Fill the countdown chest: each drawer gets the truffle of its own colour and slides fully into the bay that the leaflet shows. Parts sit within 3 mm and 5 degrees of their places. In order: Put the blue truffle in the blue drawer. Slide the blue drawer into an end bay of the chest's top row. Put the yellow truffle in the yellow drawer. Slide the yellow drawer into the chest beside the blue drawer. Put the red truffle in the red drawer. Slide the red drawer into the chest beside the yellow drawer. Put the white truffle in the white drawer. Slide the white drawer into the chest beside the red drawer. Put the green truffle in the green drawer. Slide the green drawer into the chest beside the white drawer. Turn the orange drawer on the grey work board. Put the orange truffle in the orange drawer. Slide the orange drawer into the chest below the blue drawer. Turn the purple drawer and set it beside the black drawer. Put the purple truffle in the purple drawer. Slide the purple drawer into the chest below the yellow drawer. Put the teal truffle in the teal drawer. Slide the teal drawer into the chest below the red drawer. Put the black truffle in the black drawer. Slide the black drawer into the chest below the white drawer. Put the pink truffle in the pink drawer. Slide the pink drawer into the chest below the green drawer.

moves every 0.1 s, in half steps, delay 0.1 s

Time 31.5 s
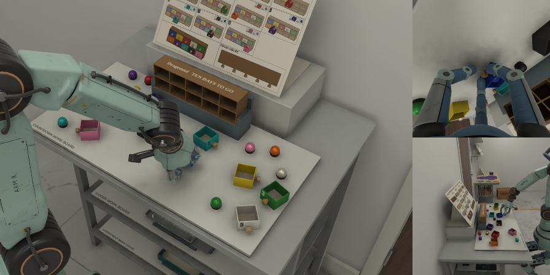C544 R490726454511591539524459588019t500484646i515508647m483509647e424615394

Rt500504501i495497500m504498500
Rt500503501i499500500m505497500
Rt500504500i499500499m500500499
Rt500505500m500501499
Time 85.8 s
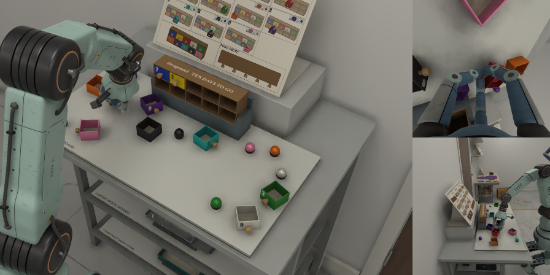C544 R447720505484591537463459584005t500495645i512505646m487505646e438620410

R547436464502540502500
R560452452502552502500
R568470449502558500500
R570482449500560500500
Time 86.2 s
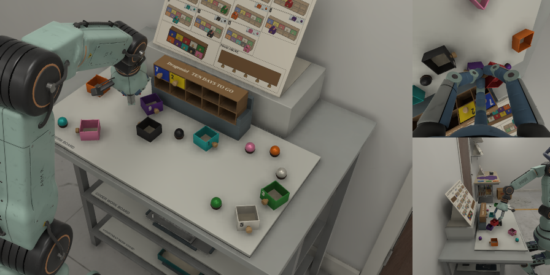C544 R459707497496591542492457590005t500495645i512505646m487506646e434617397

R572488449500560500500
R574490449502560498500
R574490459502558498500m512496494
R571492473500552498500
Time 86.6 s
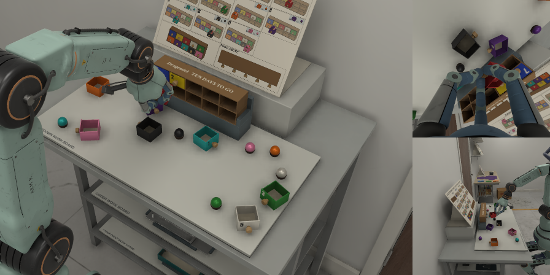C544 R475705486515590541532456584005t500495645i512505646m487506646e429615389

R556494492500536498500
R540498508500520498500
R520500509
hold
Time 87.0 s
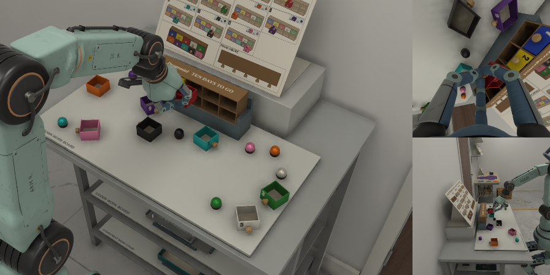C544 R486703485524590537550456575005t500495645i512505646m488506646e429616392

hold
Rm512497494
hold
hold
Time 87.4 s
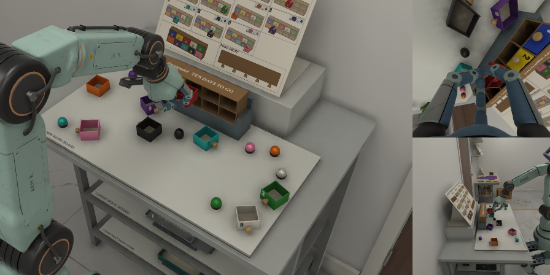C544 R486704485525590537550456574004t500495645i512505646m488506646e430616392

R506498506498502500500
R512498512498504500500
R517500523t500503498i488497494
R519500529
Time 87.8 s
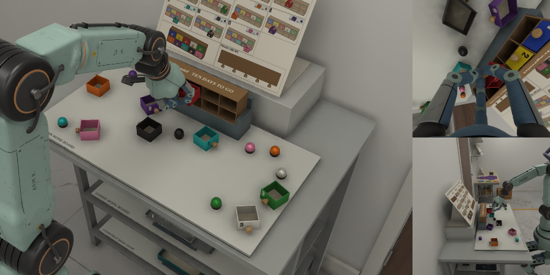C544 R488703487525590535551457574004t500496645i512505646m488506646e431616394

R523500535
R525500537
R523502531
R515502523
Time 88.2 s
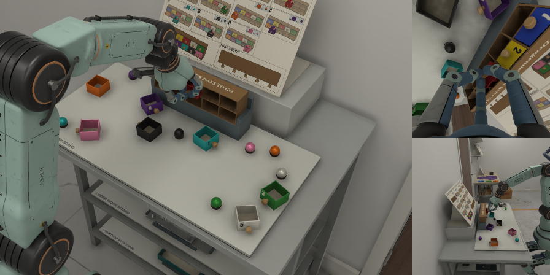C544 R493703495525590535551457574005t500495644i512505646m488506646e435617401

R508500512
hold
Rt500503499
hold
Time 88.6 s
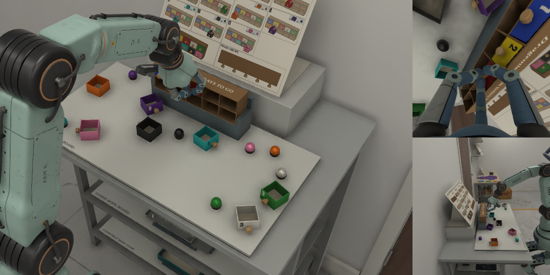C544 R494704497525590535551457574005t500495644i512505646m488506646e437618404

Rt500502499i491498496m509497496
Rt500501500i497499499m503499499
Rt500499500i501501500m499501500
Rt500497500i503502500m497502500
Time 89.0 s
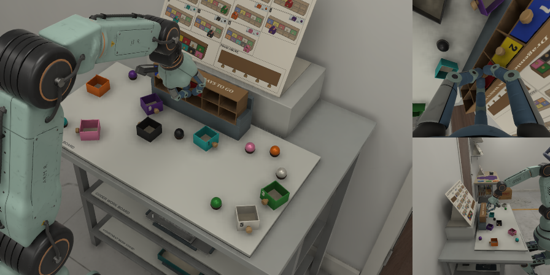C544 R494704497525590535551456574006t500495645i512505646m487506646e437618404

Rt500495500i504503500m496503500
Rt500488501i506504500m494504500
Ri502502500m497502500
Rt500492501m500501500
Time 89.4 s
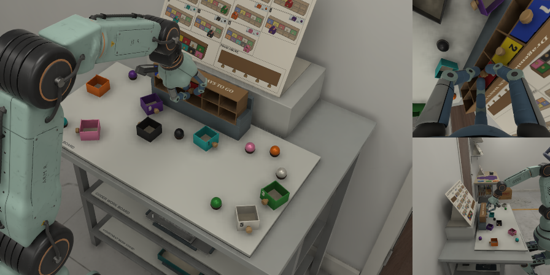C544 R494704497525590535551456574019t500486646i517508646m482509646e437618404

Ri500501500
Ri500502500
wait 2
R489494484t500493501i506506501m495503501
R481490467t500493500i507506501
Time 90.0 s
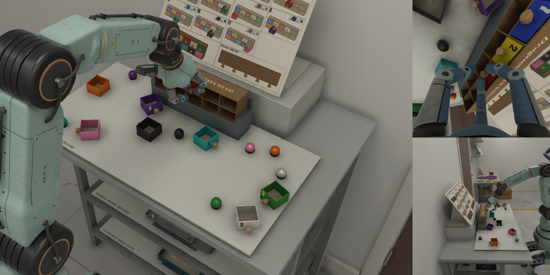C544 R494704497525590535551456574022t500481646i517509646m483510646e437618404

R491494464498502502500t500495500i505503500
R515504467494504506500i501500500m498501500
R550512456490504510500
R576518441488506512500
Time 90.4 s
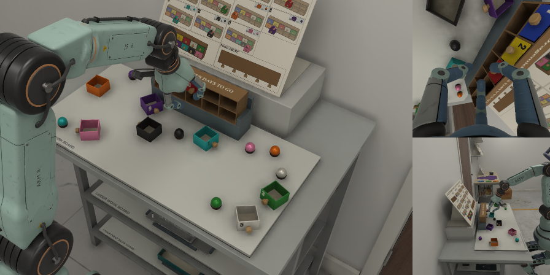C544 R493702491525591534553458574035t500475647i523514647m478512647e434617400

R591522434485508513500
R599524434483510513500
R603524434483510513500
R601524432483510513500
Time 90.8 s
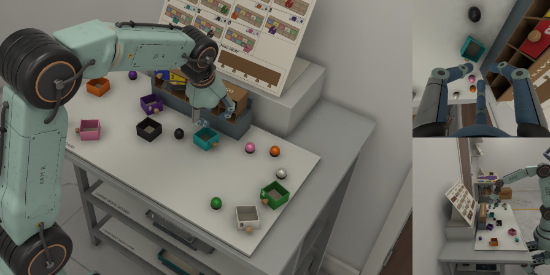C544 R512707476516596523561472574035t500475647i522513647m478513647e440619406

R601524432484510511500
R603526434484510511500
R601526436484510511500
R597524438484508509500
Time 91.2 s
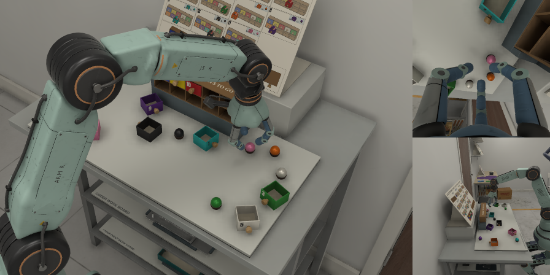C544 R534712461507599511568487572035t500475647i522513647m478513647e456627413

R578518453486508507500
R555516470490506506500
R531520487
R512522500498502500500
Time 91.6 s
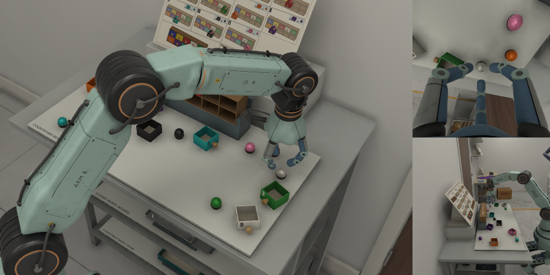C544 R551717451500600501572499569035t500475647i522513647m478513647e472637416

R504514504
hold
hold
hold
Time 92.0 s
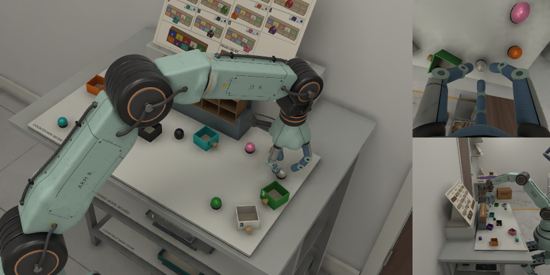C544 R553720451500600500573500568035t500475647i522513647m478513647e475638417

hold
R498516500t500505500i496497500m505497500
R498532500
R498528502t500505500i495497500m505497500
R500516502t500505500i495497500m505497500
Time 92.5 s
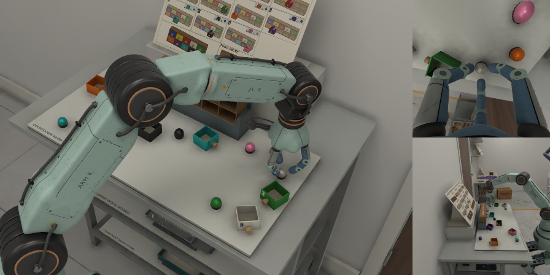C544 R553723451500600500573500568028t500478647i519511647m481511647e475639417

Rt500505500i495497500m505497500
Rt500505500i495497500m505497500
Rt500499500i497498500m501500500
Rt500504498i495497497m506497497
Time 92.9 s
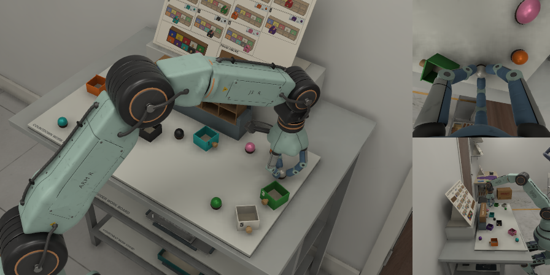C544 R553725451500600500573500568019t500482647i515509648m485509648e475639418

Rt500507497i492495495m509495495
Rt500507497
Ri493496497m508495496
hold
R500498498
R498486498
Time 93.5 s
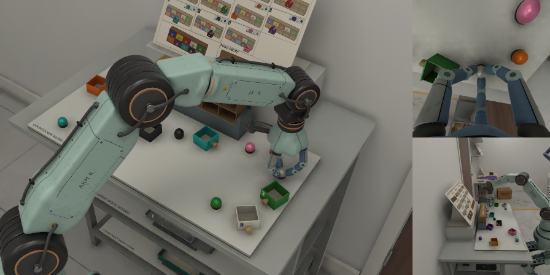C544 R553725451500600500573500568017t500483647i514508647m486509647e475639418

R494470494
R487456479500502500500
R475452463500504500500
R460460440500506500500
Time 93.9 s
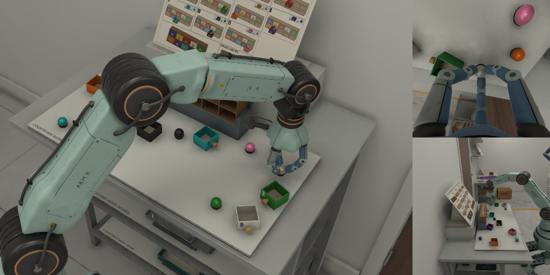C544 R552721450500600500573499568017t500483646i514508647m486508647e473637416

R449472424500508502500
R440486412498510502500
R436498405498510500500m506495497
R440510410498510500500
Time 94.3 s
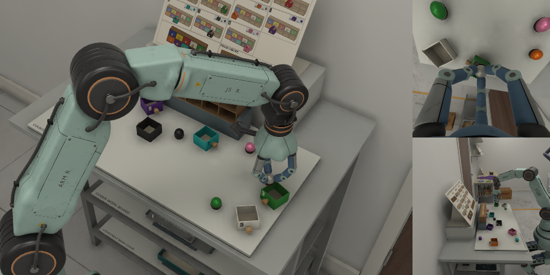C544 R541713433500600501577499564016t500483646i514508647m486508647e460627409

R449520422498508502500
R466526449500506502500
R483526475
R494516492i495497497
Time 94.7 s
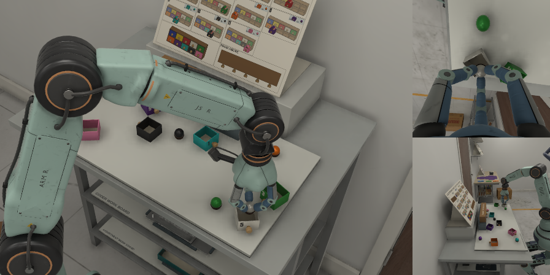C544 R530717417500600501581499559015t500483646i513508647m486507647e450621404

hold
hold
hold
hold
R502506500
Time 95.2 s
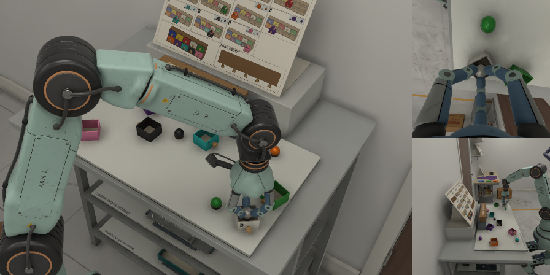C544 R529719415500600501581500559015t500484646i513507646m487507647e450621404

R504510500
R504508500
hold
hold
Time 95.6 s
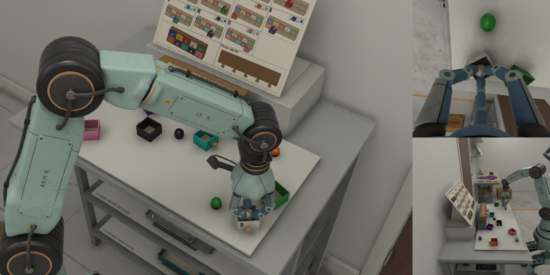C544 R530720415500600501581500559014t500484646i512507646m487507646e451622404

Rt500503499i497497499m504497498
Rt500501499i499499499m501499499
Rt500499500i501501500m499501500
Rt500497500i503502500m497502500
Rt500496501i505503501m494503501
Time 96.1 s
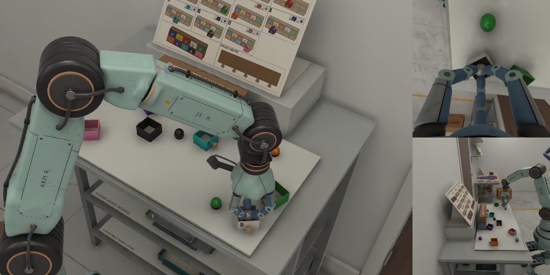C544 R530720415500600501581500559013t500484646i512507646m487507646e451622404

Rt500496500m495503500
Rt500498500i503502500m497502500
Ri502501500
hold
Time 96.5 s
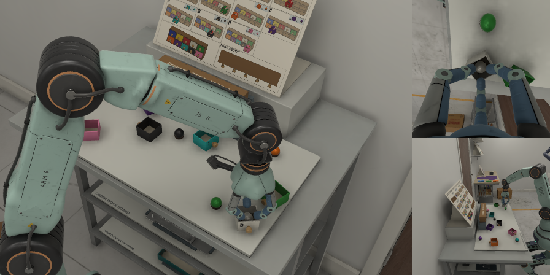C544 R530720415500600501581500559024t500480646i517510646m482510646e451622404

hold
R500490500t500496500i503502500m497502500
R498480500
R500482496504490500500
R500488488510474500500
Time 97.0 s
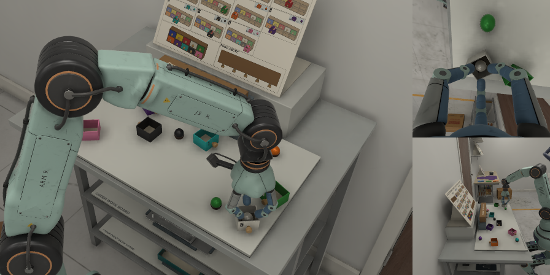C544 R529718415500600501581500559030t500477646i520511646m480511646e450621404

R501492476518452499500
R501494468526432495500i501500500
R502496462530422491500
R502500462533420487500
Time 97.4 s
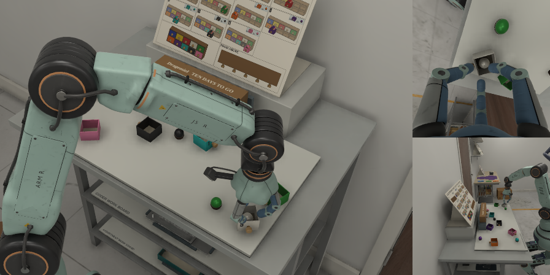C544 R530716411499599514557489582032t500476646i521512646m479512647e450621402

R501508464531424481500
R501520468529432479500
R501528478519452485500
R502532488508476492500
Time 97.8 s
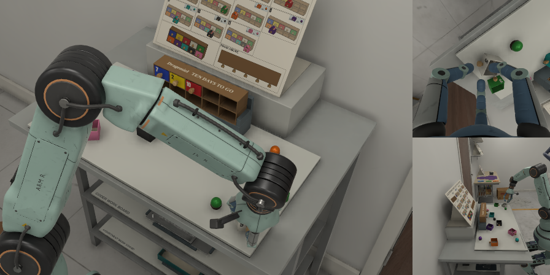C544 R530717405497594534509466594033t500476646i521512646m479512647e455622398

R500522496
R500508500502498498500
hold
hold
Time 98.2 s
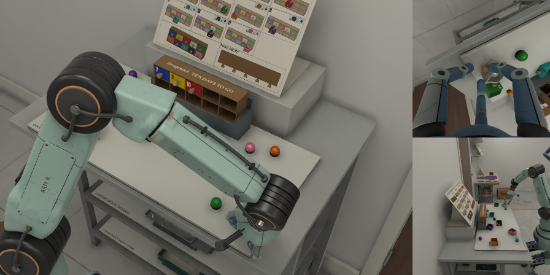C544 R530722403496591541491459591033t500476646i521512646m479512647e459623397

hold
R500510508t500504500i496498500m504498500
R499522514
R500522512t500504500i496498500m504498500
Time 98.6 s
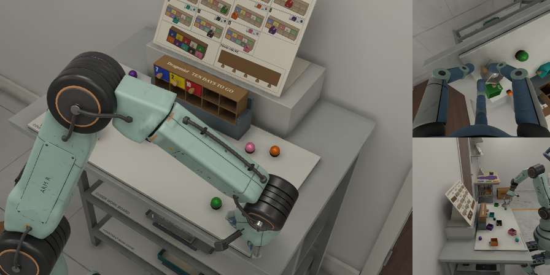C544 R530723404496591541491459591029t500478646i520511647m480511647e459624397

R500516506t500504500i496498500m504498500
R498508504t500504500i496498500m504498500
R498504504t500504500i496498500m504498500
R500502502t500504501i496498500m504498500
